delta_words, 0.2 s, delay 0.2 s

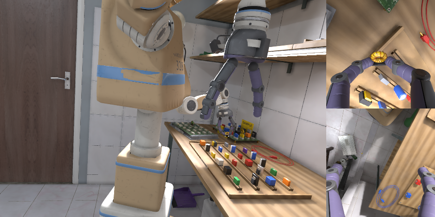R 147 65 384, 0 100 0, 86 0 51, 126, tips 0 -74 146, 0 74 147. L 420 329 1143, 28 95 -13, 82 -31 -49, 19, tips 0 16 146, 0 -20 147. Base. Camera 1204, 2 19 98, 99 -11 0

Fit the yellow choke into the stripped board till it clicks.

R right 0t500500500i500500500 L right 5 up 2 near 17 tipaway 11 cw 9 tipright 9 close 16t500496498i500506498 B500500500
